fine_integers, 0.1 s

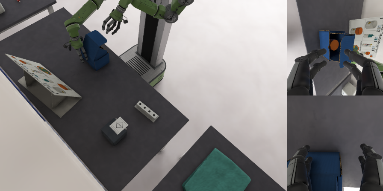R 625 -70 76, 7 6 -100, -1 -100 -6, 126, tips 18 -74 147, 18 74 147, -18 74 146, -18 -73 147. L 408 16 229, 67 -1 -74, 74 -1 67, 45, tips 19 31 146, 18 -30 146, -18 -30 146, -18 31 147. Base. Camera 1060 875 1372, -38 -27 -89, -71 70 9
62470,-6964,7577,-30818,221,-1110,12610,1791,-7396,14689,1843,7408,14664,-1842,7398,14628,-1842,-7314,14659,40750,1583,22948,18057,17805,6849,4498,1873,3059,14649,1842,-3039,14643,-1843,-3046,14625,-1842,3086,14672,0,0,0

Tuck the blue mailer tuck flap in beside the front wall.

62458,-6969,7599,-30816,211,-1119,12610,1796,-7328,14696,1842,7439,14638,-1842,7394,14632,-1842,-7390,14609,41287,1588,23147,18076,17829,6840,4493,1877,3072,14652,1842,-3057,14646,-1842,-3048,14620,-1842,3066,14675,1,-2,-2
